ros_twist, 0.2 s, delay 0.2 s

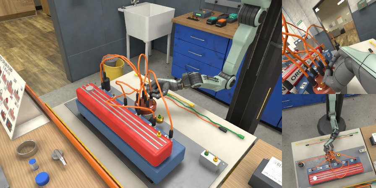R 709 139 939, 82 39 -42, 46 -89 7, 2, tips 26 41 129, 24 70 131, 8 54 76, -14 52 67. Base. Camera 982 1008 1618, -20 -78 -59, -97 25 -1

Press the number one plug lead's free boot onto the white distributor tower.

twist: {linear: {x: 0.000, y: 0.000, z: 0.000}, angular: {x: 0.00, y: 0.00, z: 0.00}}
gripper: {position: 0.000}
thumb: {thumb_x: -0.002, thumb_y: -0.114, thumb_z: 0.067}
index: {index_x: -0.025, index_y: 0.110, index_z: 0.074}
middle: {middle_x: 0.000, middle_y: 0.000, middle_z: 0.000}
ring: {ring_x: 0.000, ring_y: 0.000, ring_z: 0.000}
cmd_vel: {linear: {x: 0.000, y: 0.000}, angular: {z: 0.00}}
